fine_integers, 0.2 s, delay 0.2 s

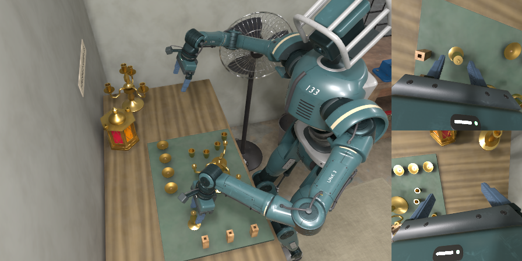R 496 -338 283, 33 -8 -94, 9 -99 11, 110. L 555 201 94, 26 1 -97, 5 -100 0, 54. Base. Camera 652 745 1081, -14 -69 -72, -97 23 -3
49563,-33795,28257,29963,1597,5085,11000,55465,20088,9386,-31118,-793,-4084,5421,0,0,0

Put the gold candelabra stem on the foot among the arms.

49582,-33821,28232,29983,1626,5069,11000,56515,20082,5353,-31098,-731,-4082,5422,3,1,0
